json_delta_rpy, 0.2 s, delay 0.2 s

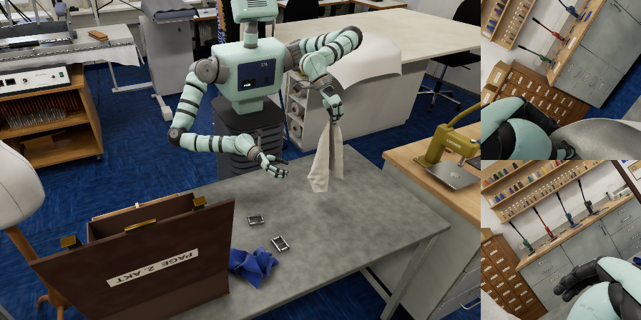R 538 -89 211, 52 83 -20, 85 -53 0, 45, tips 13 11 105, 18 67 106, 4 70 105. L 575 67 400, 15 22 -96, -99 -4 -17, 0, tips 13 -41 104, 19 -45 106, 4 -34 102. Base. Camera 1308 -578 935, -74 30 -61, 38 92 -2

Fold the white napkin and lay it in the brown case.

{"right": {"position": {"x": -1.8, "y": 0.9, "z": 2.3}, "rotation": {"roll": 0.9, "pitch": -0.3, "yaw": -3.5}, "grip": 0.55, "thumb": {"thumb_x": -0.7, "thumb_y": -11.6, "thumb_z": 0.8}, "index": {"index_x": -0.3, "index_y": 7.2, "index_z": 0.8}, "middle": {"middle_x": 0.0, "middle_y": 4.2, "middle_z": 0.8}}, "left": {"position": {"x": -2.4, "y": -7.4, "z": 2.6}, "rotation": {"roll": -0.1, "pitch": 0.1, "yaw": 7.0}}}
